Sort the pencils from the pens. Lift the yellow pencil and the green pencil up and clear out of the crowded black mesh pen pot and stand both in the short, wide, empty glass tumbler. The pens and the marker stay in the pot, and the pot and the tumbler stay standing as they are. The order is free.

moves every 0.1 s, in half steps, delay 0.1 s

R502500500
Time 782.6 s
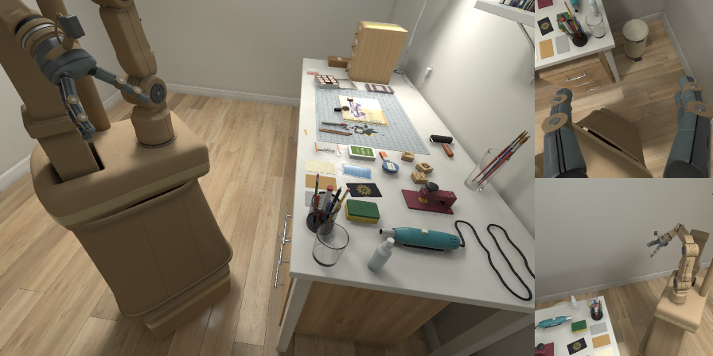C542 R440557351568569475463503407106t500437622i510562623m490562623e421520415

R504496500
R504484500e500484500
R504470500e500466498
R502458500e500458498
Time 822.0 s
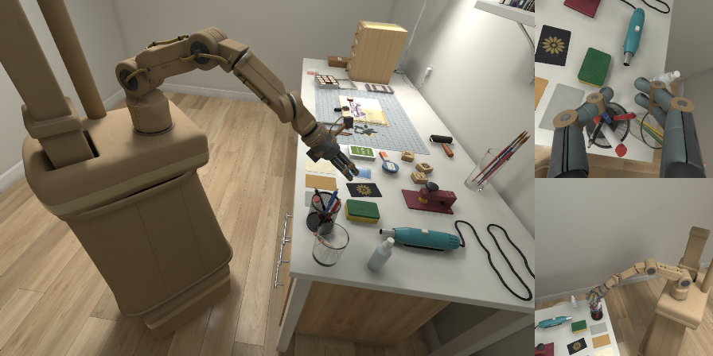C542 R559603376573567485514464408021t500482622i510518623m490518623e472543402

R503502508491500507500
R503502510489500507500
R503504510489498507500
R505504511489498509500
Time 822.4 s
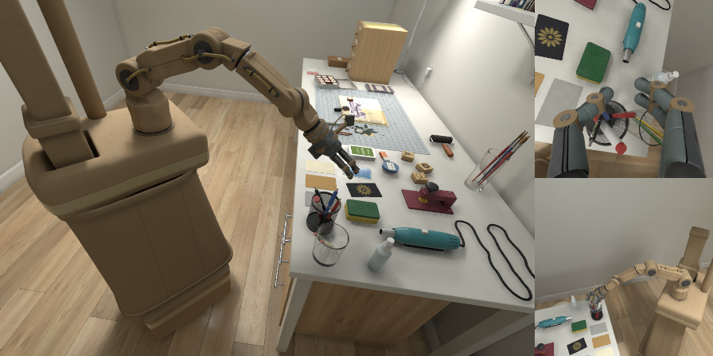C542 R559604378570569481517458411021t500482622i510518623m490518623e473544405

R505506513487498511500
R505508515483498512500
R506510517478496514500
R508516521476496518500
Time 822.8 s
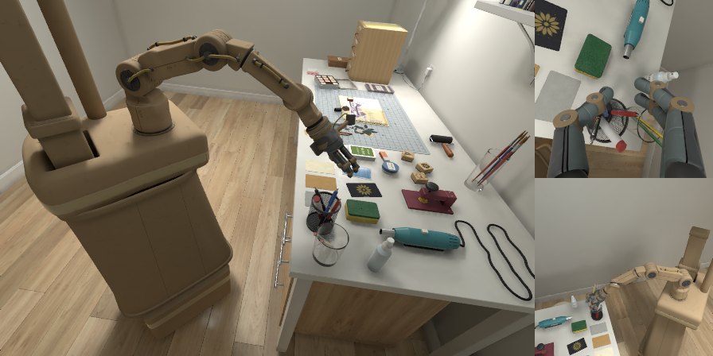C542 R560605380565572475521451415021t500482622i510518623m490518623e475546407

R506526521472496519500
R504532519470496519500
R503540512476496516500
R499542506485498510500
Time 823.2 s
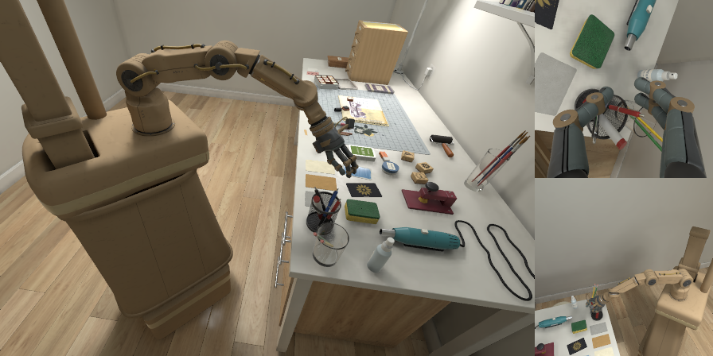C542 R561610384556574462531438428021t500482622i510518623m490518623e479554413

R498528502491498505500
R500508500498500502500
hold
R500500502
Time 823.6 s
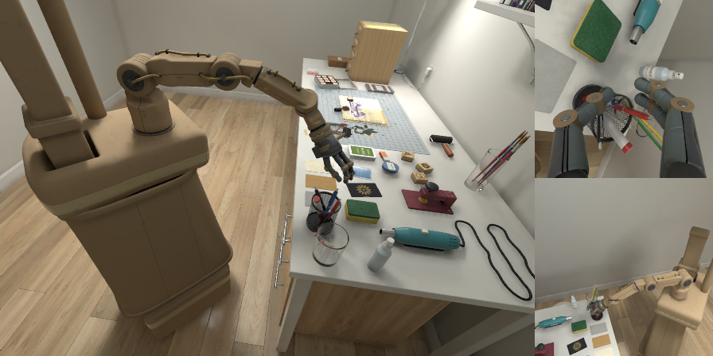C542 R561616385553573457535435433021t500482622i510518623m490518623e480560415

hold
R500500500
R500502498t500502500i500498500m500498500
R495514493498498502500i500497499
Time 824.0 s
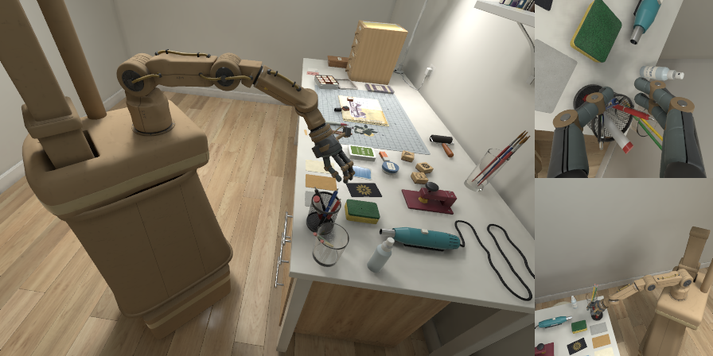C542 R561616385552573457535435432021t500482622i510518623m490518623e480560415

R489528487498496504500t500505499i500495499m500496499
R490530485498496502500t500501500i500499500m500499500
R490528485t500503499i500497499m500497499
R491524489t500499501i500501501m500500501
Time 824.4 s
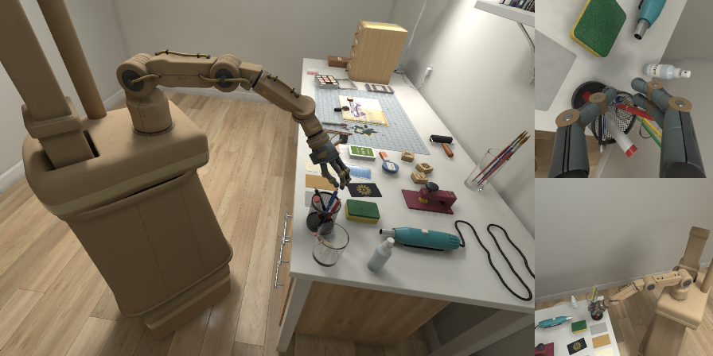C542 R559622382553573457537434434015t500485622i510514623m490515623e480560413

R493518493
R496508496500498502500
Rt500499500i500501500
hold
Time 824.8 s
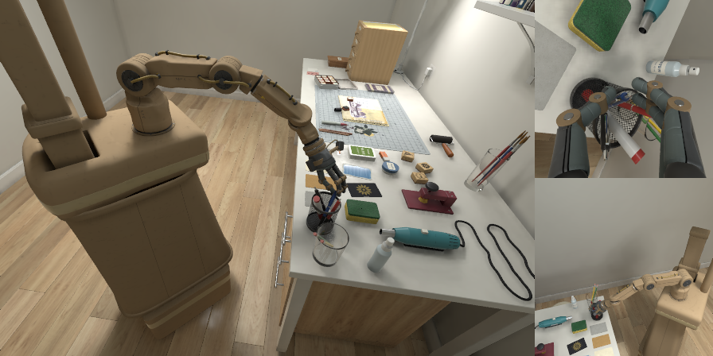C542 R557625381553573457538435435016t500485622i510515624m490515623e480561412

hold
hold
Rt500499500
R500500498
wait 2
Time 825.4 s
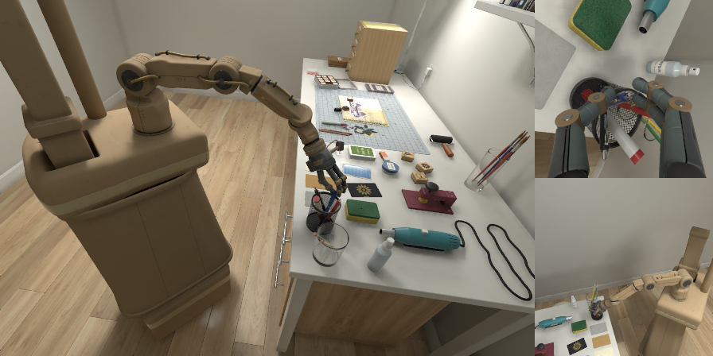C542 R557625380552574457539435435017t500484622i510515623m490515623e480561412

hold
R498500502t500501500i500498500m500498500
R496500502t500504499i500496499m500495499
Rt500505498i500495498m500495498
Rt500505498m500495498
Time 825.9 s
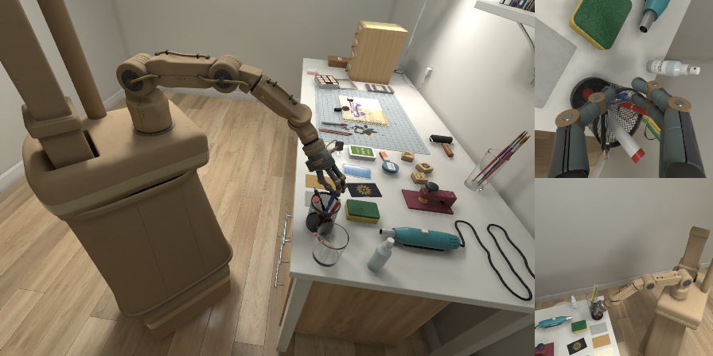C542 R557625380552574457539435435015t500485622i510514623m490514623e480560412

Rt500504499i500497499m500497499
Rt500502500i500499500m500499500
Rm500499500
Ri500499500m500498500
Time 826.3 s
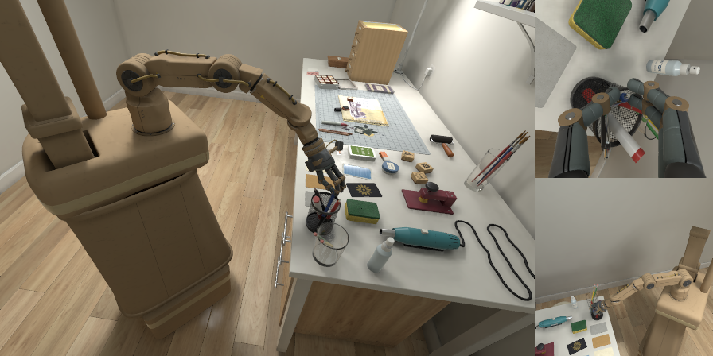C542 R557625380552574457539435435006t500489620i510510622m490510622e480560412

Rt500501500
Rt500502500
Ri500499500
Rt500502499i500498500m500498499
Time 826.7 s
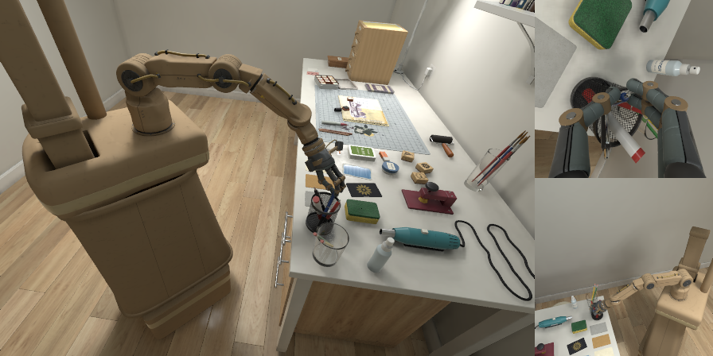C542 R557625380552574457539435435006t500489621i510509622m490510622e480560412

Rt500502499m500497499
hold
hold
Rt500502499
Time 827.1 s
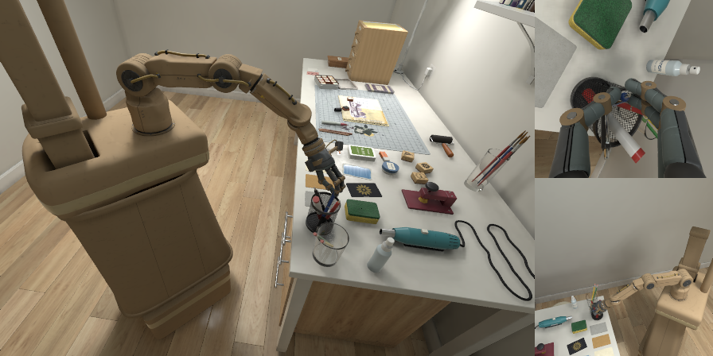C542 R557625380552574457539435435004t500490621i510508622m490510622e480560412

Rm500497499
hold
hold
Rt500502500
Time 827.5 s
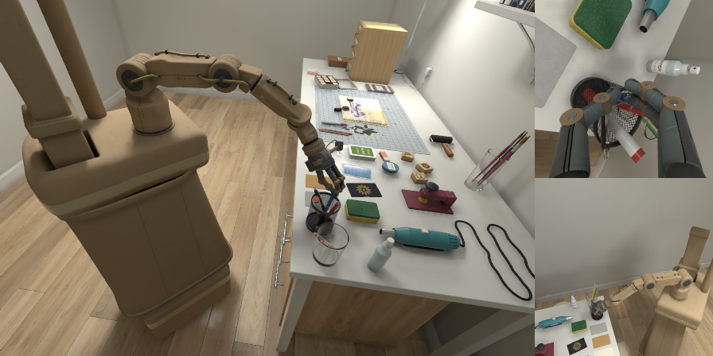C542 R557625380552574457539435435004t500490620i510508621m490509622e480560412

R500498500498500496500
R502498500499498494500
R502496502499496492500i500499500m500496499
R500496500497494492500t500503499
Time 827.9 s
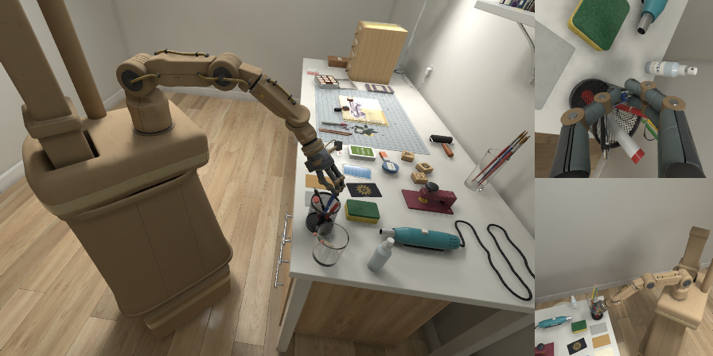C542 R557624380555572457537433436004t500490621i510507621m490510622e480559412

R500496500497494492500
R502496502499496494500
Ri500499500m500495499
hold
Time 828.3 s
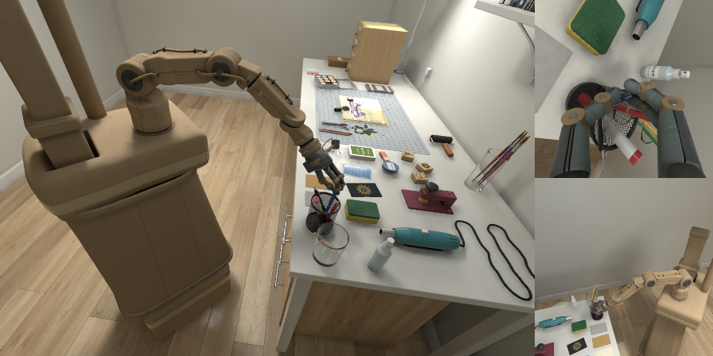C542 R557623381560568458536430438003t500491621i510507622m490509623e479556411

hold
Rt500503499m500495498
R498494498502500498500
R493482493504504496500
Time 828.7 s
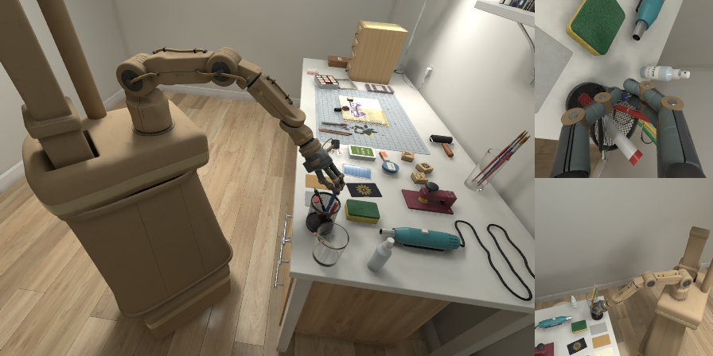C542 R557623381560568458536430438002t500491621i510506622m490509623e479556412

R489474487507512493500
R488476481509518487500
R488482477512524485500
R490488477514528483500
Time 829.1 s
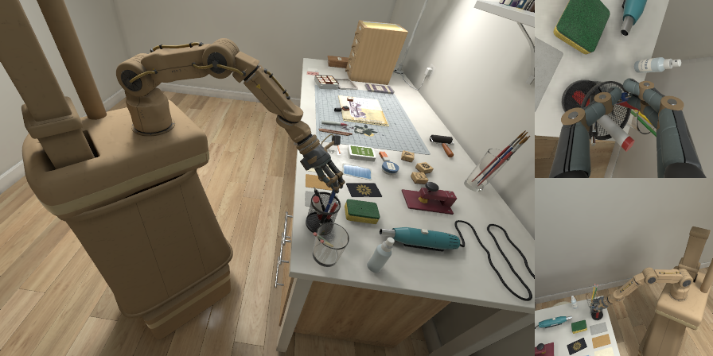C542 R554618376561566456521433429002t500491621i510506622m490509623e477550410

R490492479514530483500
R490494483514530483500
R491494485514530483500
R491496485514528483500
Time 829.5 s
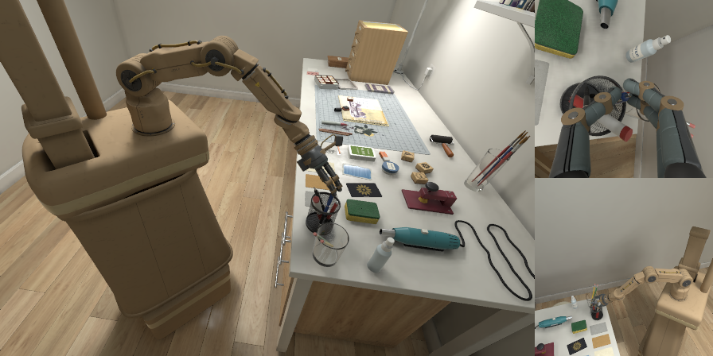C542 R552616372559563449495440420002t500491621i510506622m490509623e477549410

R490500485514528485500
R489502487514530485500
R491504489512526485500
R493504491509520489500
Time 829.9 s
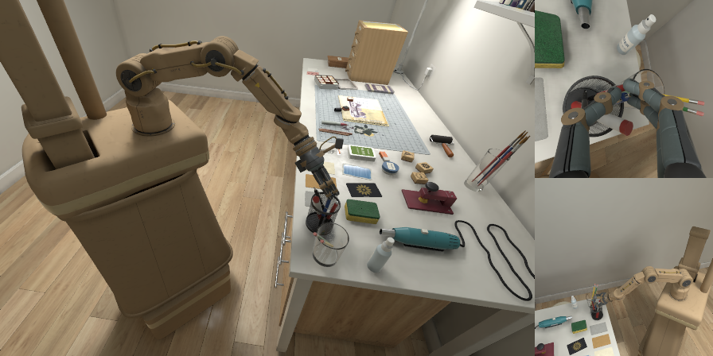C542 R550616369555562444474450418002t500491621i510506622m490509623e477549409

R494502495507512495500
hold
R500500500
R500500500500500500500
hold
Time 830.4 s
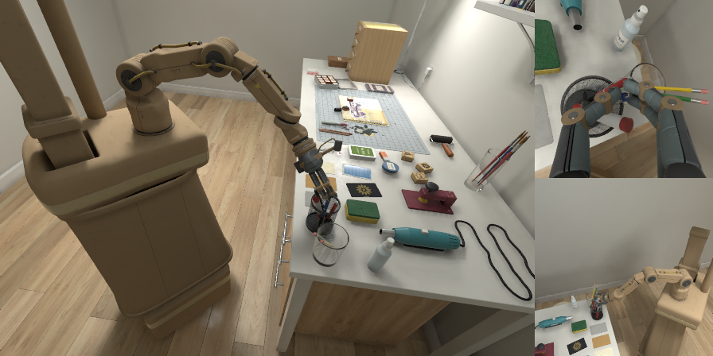C542 R549617368553562443466454418002t500491621i510506622m490509623e477550409

hold
R496502496504508496500
R493502491511516493500
R489504489515520491500
R489508487515520491500
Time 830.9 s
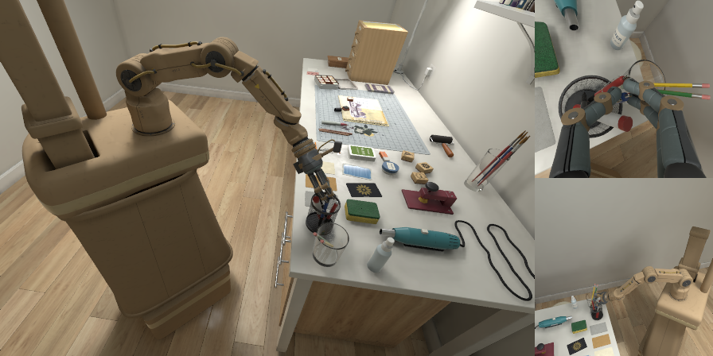C542 R548617367551564442458460419002t500491621i510506622m490509623e477549409

R493510491511516493500
R496512498506508497500
R498508500
hold
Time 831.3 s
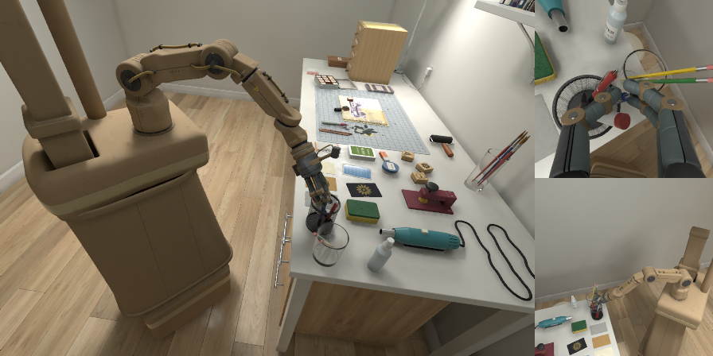C542 R546619365548566442449468421002t500491621i510506622m490509623e477550408

R500502500500502500500
hold
hold
Rt500502499m500496498
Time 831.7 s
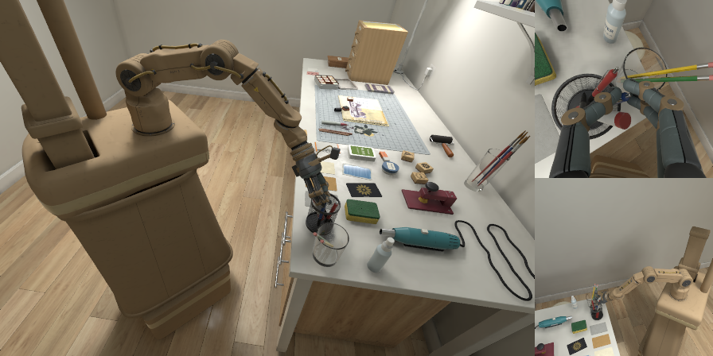C542 R546619365548566442448468421002t500491621i510506622m490509623e477551408

Rt500501500m500499500
Rt500499500i500501500m500501500
Rt500498500i500502500m500501500
Rt500497500i500503500m500502500
Rt500497500i500503500m500502500
Rt500496500i500504500m500504500
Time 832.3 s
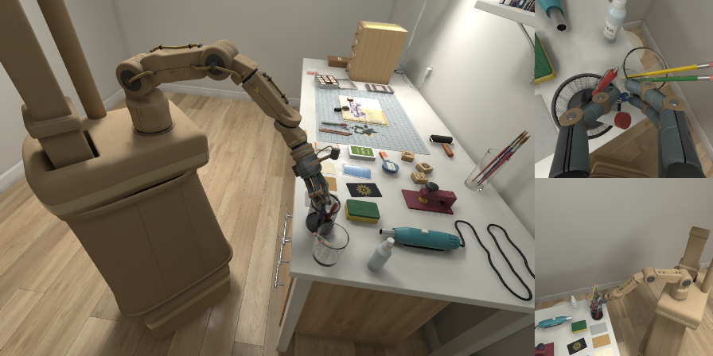C542 R546619365548566442448468421007t500488621i510509622m490511623e477551408

Ri500505501m500504500
Rt500497501i500505501
Ri500504501m500502500
Ri500503501
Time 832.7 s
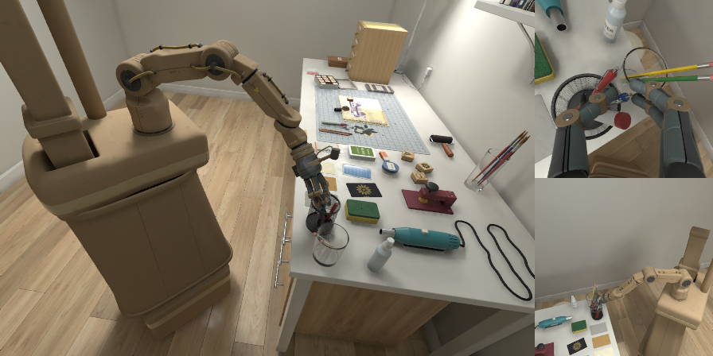C542 R546619365548566442448468421015t500484622i510514622m490515623e477551408

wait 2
R498490504500498504500t500498500i500503500m500502500
R495480506499494506500
R495480506499490512500t500498500m500502500
R497484506496488518500
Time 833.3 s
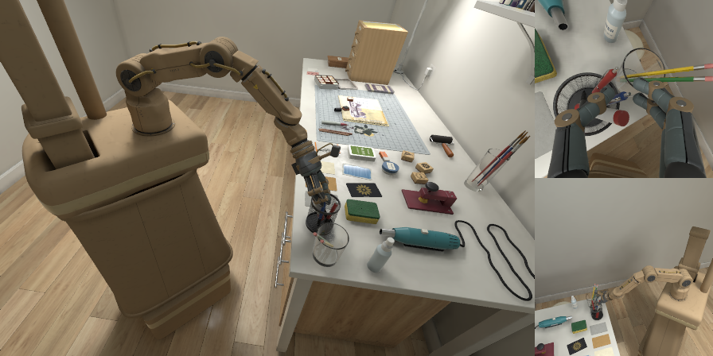C542 R545617366547567443451466420020t500482622i510517623m490517623e476548408

R497488506496486520500
R497492506498484520500
R497492506498482520500
R497492508496480522500
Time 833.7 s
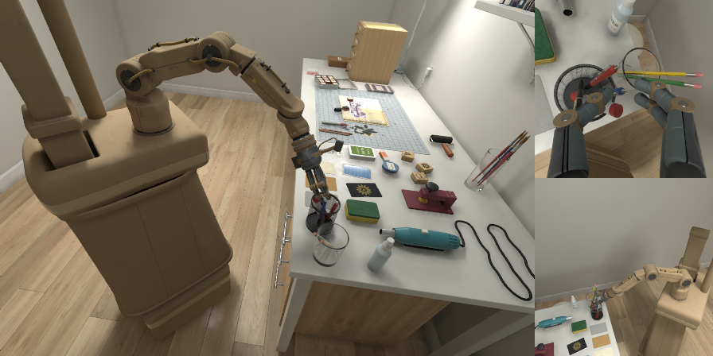C542 R544614367543573446467458416021t500482622i510518623m490518623e475546408

R495492508496480522500
R495494508498478520500
R497494508498476520500
R497494508498476522500
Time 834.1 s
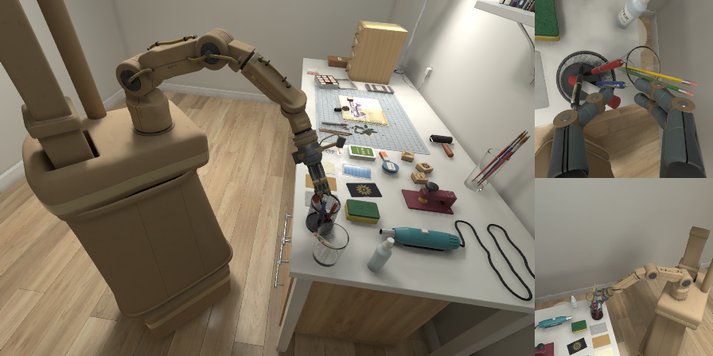C542 R543613369540578451488452413021t500482622i510518623m490518623e475545408

R495496508498474522500
R495498510498472520500
R497496510498472520500
R497496510498470520500
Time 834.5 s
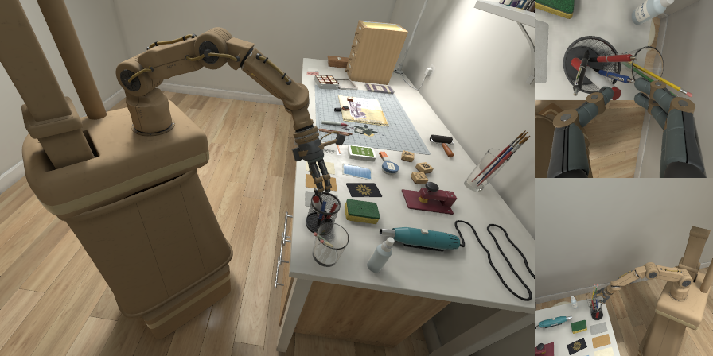C542 R542612370536583458513451414021t500482622i510518623m490518623e474544407

R495498510498468520500
R495498510500468518500
R495498510500468518500
R497500510500468516500
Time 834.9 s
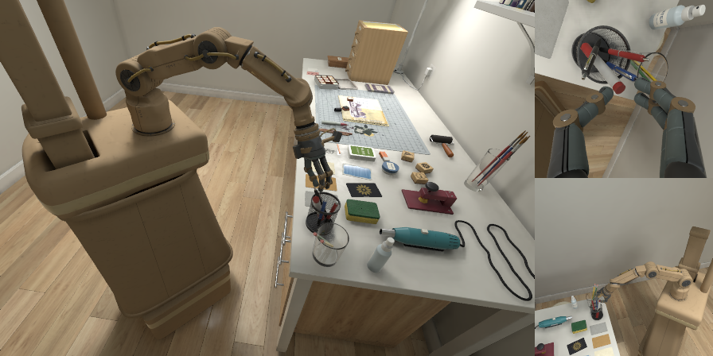C542 R541612372533587464537453420021t500482622i510518623m490518623e474544406

R497500510502466516500
R495500510503466514500
R495500512505466513500
R495500512507466511500
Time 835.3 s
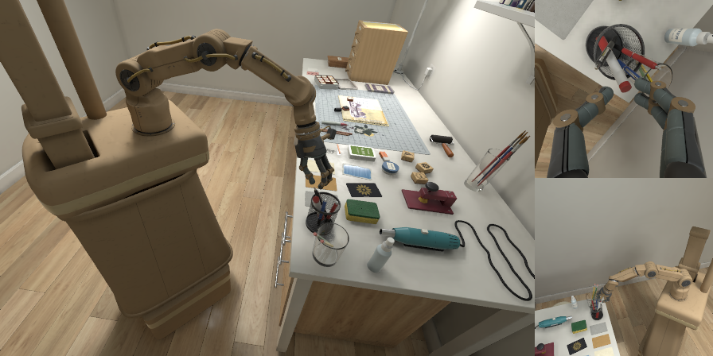C542 R540611375531591473561460432021t500482622i510518623m490518623e474545405

R497502510507464509500
R497502508507464507500
R495504508510464505500
R495504510510464503500
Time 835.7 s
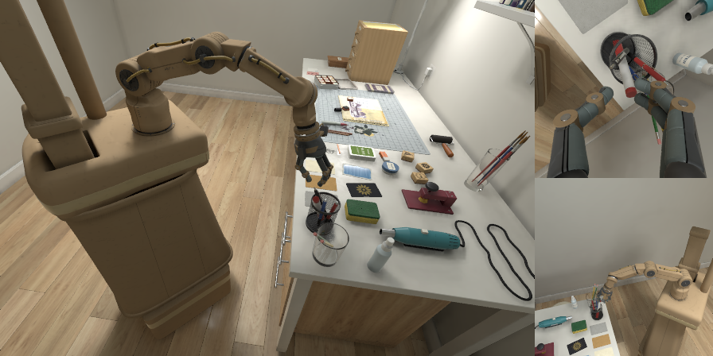C542 R539612377530595486580468449021t500482622i510518623m490518623e474546402

R497502510510466499500
R497504508513466495500
R495504508511466491500
R495504508511468489500
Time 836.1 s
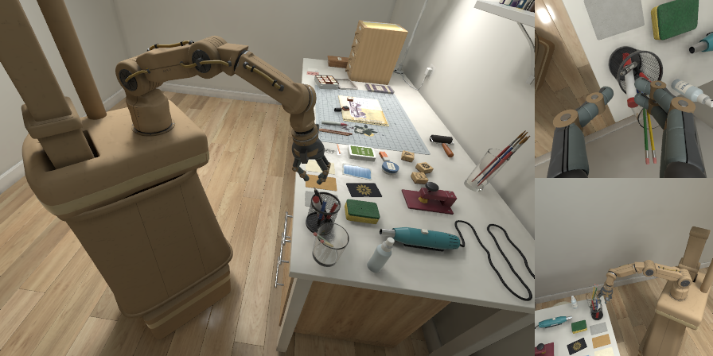C542 R538613379532594505591470472021t500482622i510518623m490518623e472547398

R495506506512468485500
R497506506510468483500
R497506506508472481500
R497506506508474479500
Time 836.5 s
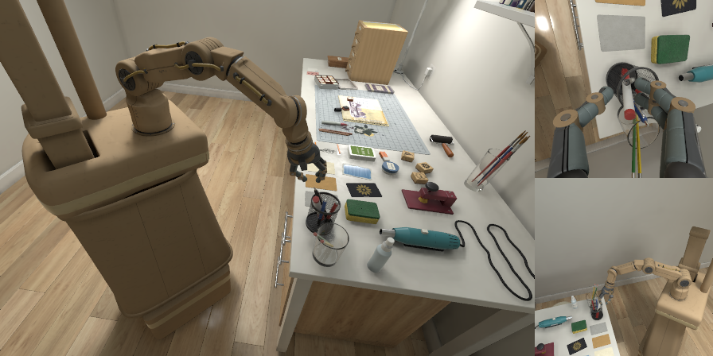C542 R537613381539590519592462489021t500482622i510518623m490518623e470547395

R497506506506476479500
R497506506502478476500
R498506504502480476500
R500506504502482476500
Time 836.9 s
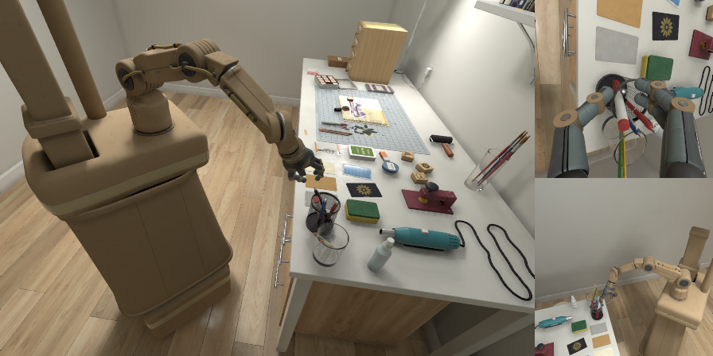C542 R537615382551580532584445505021t500482622i510518623m490518623e468547390

R500508502501484474500
R500508502499486474500
R500506502498488480500
R500506502497492486500
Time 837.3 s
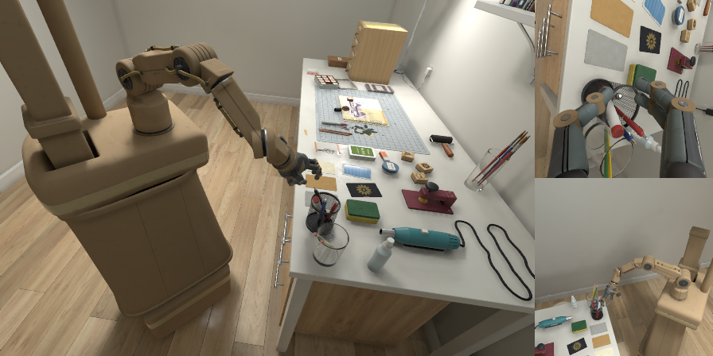C542 R537616383560570538572432513021t500482622i510518623m490518623e467548388

R502504500499496492500
hold
R500500502
hold
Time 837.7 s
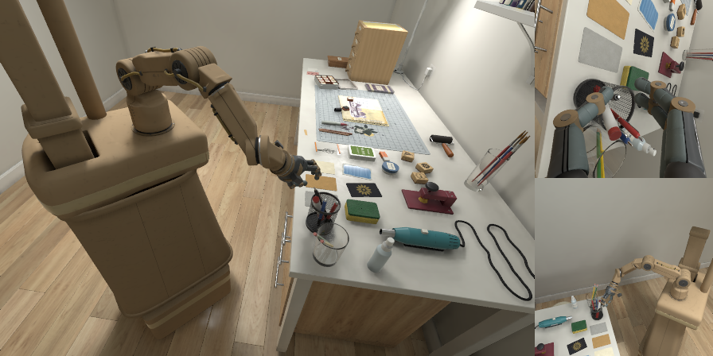C542 R537617383563566540566427516021t500482622i510518623m490518623e466549387

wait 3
R502500502
hold
R502500502
hold
hold
R502504502502508496500t500501500i500499500m500499500
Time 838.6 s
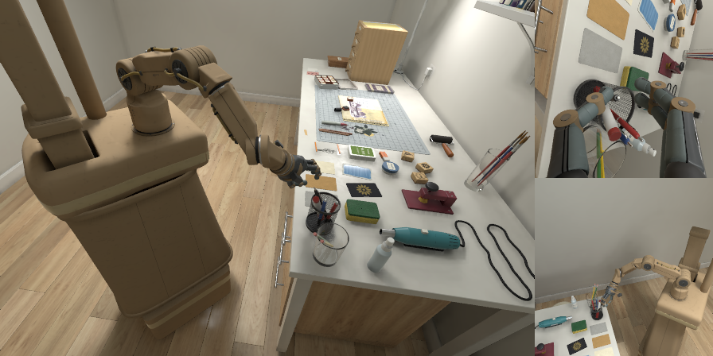C542 R537617383563566540567427516021t500482622i510518623m490518623e466549387

R504506500507514495500t500505499i500497499m500496499
R504506500511520493500t500501500i500499500m500499500
R506510501515526491500t500504499i500497499m500496499
R506512499515528491500t500500501i500499500m500499500
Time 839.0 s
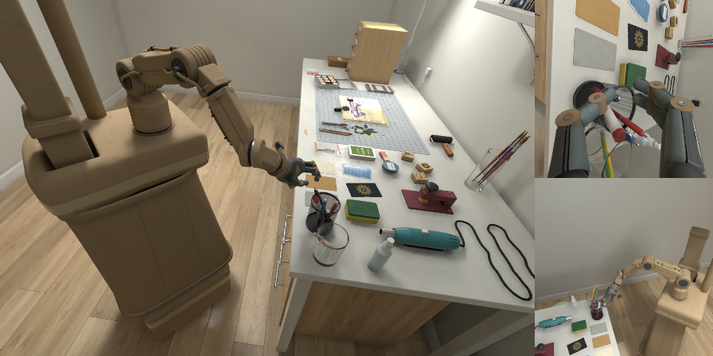C542 R538618383571561536564423503017t500484622i510516623m490516623e466548387

R506512499515526491500t500502500m500498500
R506512499515526490500t500499501i500500501m500501501
R508514497513526491500t500499500m500501500
R511518495509518495500m500501500
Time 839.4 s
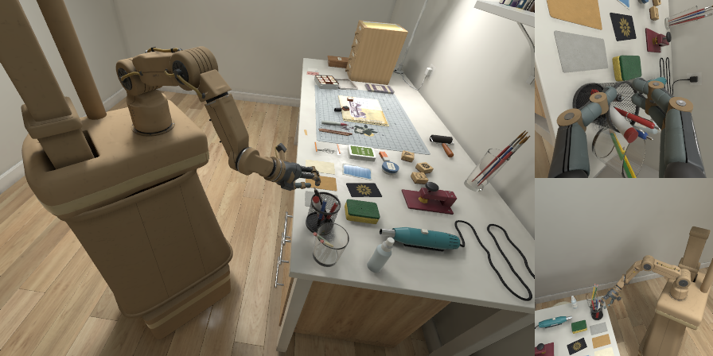C542 R539621382582551526556420479016t500485622i510516623m490515623e467550387

R511518495504508496500
R511518495502504498500
R510516497
R506508499
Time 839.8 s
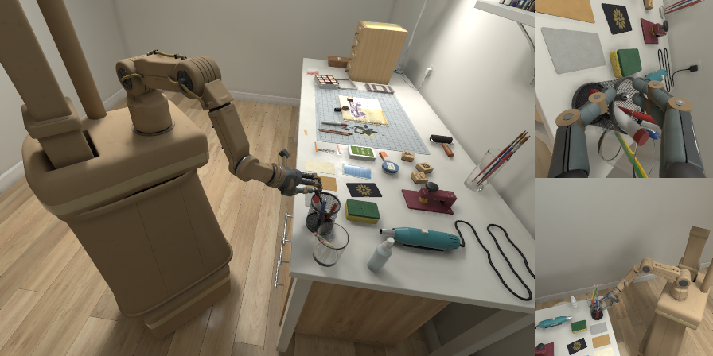C542 R541624381584549524554420474017t500484622i510515623m490515623e468553387

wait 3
R502500500
Rt500503500i500497500m500497500
R502500500t500505500i500495500m500495500
Rt500505500i500495500
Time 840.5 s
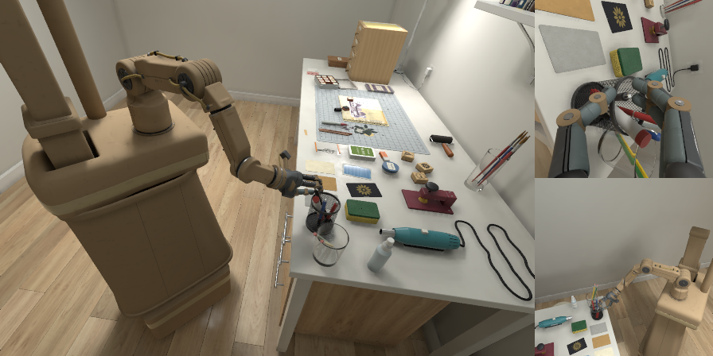C542 R542625380584549523554420474012t500486622i510513623m490513623e468555387

Rt500505500i500495500m500495500
Rt500505500i500494500m500495500
Rt500505500i500494500m500495500
Rt500499500i500494500m500500499
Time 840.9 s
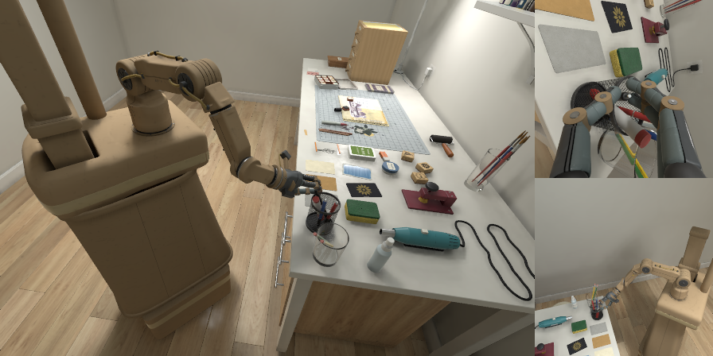C542 R542625380584549523554420474004t500490623i510508624m490510624e468555387

Rt500503498i500498499m500497498
R502500500t500507497i500497498m500494497
Rm500494498
Rt500506498
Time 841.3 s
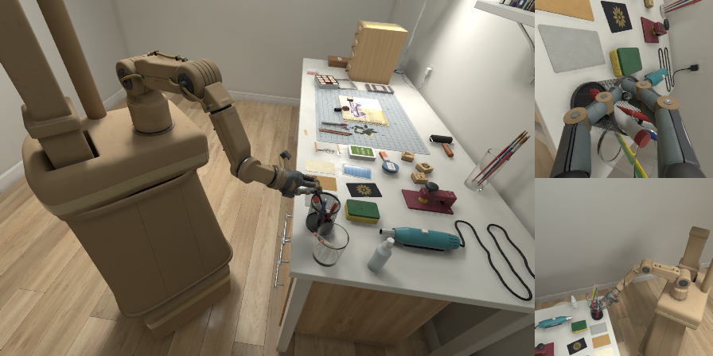C542 R542625380584549523554420474000t500492622i510503622m490510623e468555387

Rm500493498
hold
Rt500504498
hold
R502498502500500502500
R504492502503500506500
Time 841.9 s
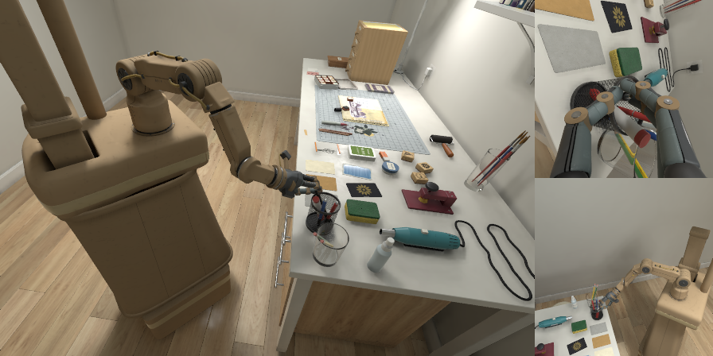C542 R542625380584549523554420474000t500492622i510503622m490510624e468555387

R508484503509504509500
R514482499513510513500
R518482498516514516500
R519486496518518516500
